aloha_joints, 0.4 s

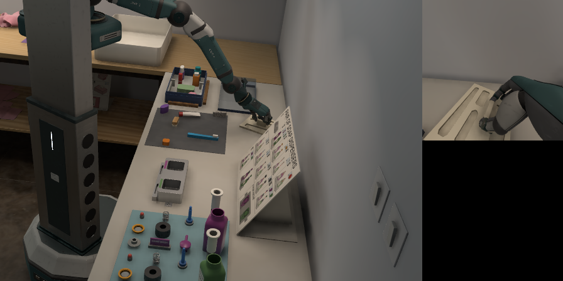R joints 56 94 52 -11 41, 494 -578 35, 47 2 -88, 4 -100 0, 24, tips 15 20 124, 15 73 125, 7 44 64. Torso joints 838. Base. Camera -1257 -1331 1026, 75 43 -51, 54 -84 10
[0.973, 1.633, 0.911, -0.195, 0.720, 0.25, 0.015, 0.020, 0.124, 0.015, 0.073, 0.125, 0.007, 0.044, 0.064, 0.838, 0.000, 0.000, 0.000]

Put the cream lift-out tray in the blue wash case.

[0.979, 1.674, 0.986, -0.483, 1.012, 0.09, 0.016, 0.035, 0.121, 0.017, 0.058, 0.122, 0.007, 0.045, 0.063, 0.839, 0.000, 0.000, 0.000]
